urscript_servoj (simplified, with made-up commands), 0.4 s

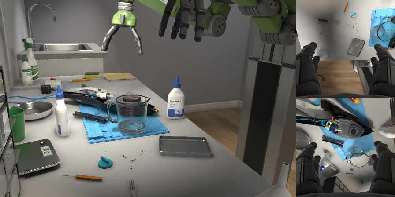R joints -9 23 80 10 127 137 -15, 616 -114 283, 9 0 -100, -88 46 -8, 126, tips 18 -74 147, 18 74 147, -18 74 147, -18 -74 147. L joints 14 23 87 16 69 -156 138, 594 315 370, 17 2 -98, -10 -99 -4, 126, tips 18 74 147, 18 -74 147, -18 -74 147, -18 74 147. Torso joints 722. Camera 893 879 403, -35 -89 -30, -93 36 2
right: servoj([-0.1609, 0.3933, 1.3940, 0.1816, 2.2203, 2.3962, -0.2684])
right: rq_move(0)
right: set_thumb([0.018, -0.074, 0.147])
right: set_index([0.018, 0.074, 0.147])
right: set_middle([-0.018, 0.074, 0.147])
right: set_ring([-0.018, -0.074, 0.147])
left: servoj([0.2368, 0.3986, 1.5168, 0.2841, 1.1970, -2.7248, 2.4146])
left: rq_move(0)
left: set_thumb([0.018, 0.074, 0.147])
left: set_index([0.018, -0.074, 0.147])
left: set_middle([-0.018, -0.074, 0.147])
left: set_ring([-0.018, 0.074, 0.147])
set_torso([0.722])

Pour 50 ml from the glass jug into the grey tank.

right: servoj([-0.2542, 0.3212, 1.4109, 0.1831, 2.3234, 2.2159, -0.6167])
left: servoj([0.3600, 0.4011, 1.4732, 0.3423, 1.2398, -2.6986, 2.1846])
set_torso([0.721])
